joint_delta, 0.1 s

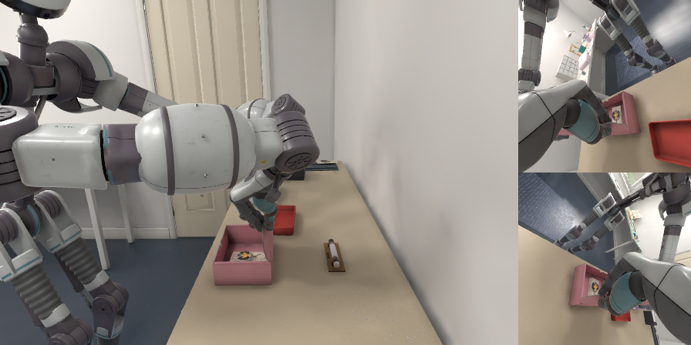R joints 94 33 -79 68 120 -94 -137, 754 -124 964, 13 40 -91, -96 29 -1, 0, tips 21 47 153, 30 65 154, 5 71 155. L joints 70 36 -45 86 100 -95 -112, 706 137 962, 25 -33 -91, 81 58 1, 0, tips 21 -46 153, 30 -63 154, 5 -70 154. Torso joints 506. Base. Camera 931 -795 1295, -25 92 -29, 97 24 -6

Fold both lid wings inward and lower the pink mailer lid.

R481565506603504638634499t501511497i500496498m500495498 L452536524590454615642500t501490496i500505498m500504498 B500500500
